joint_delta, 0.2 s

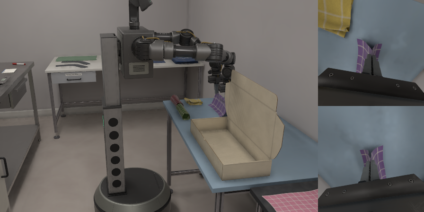R joints 89 16 -108 70 -67 4 58, 621 -166 103, 6 6 -100, -100 5 -6, 2. L joints 91 -3 -120 55 -60 17 61, 633 44 100, 5 -7 -100, 100 -5 6, 2. Torso joints 789. Base. Camera -221 -1989 776, 20 92 -34, 98 -21 -1

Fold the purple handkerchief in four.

R518511514551497459533501 L526533522572500447525502 T501 B500500500
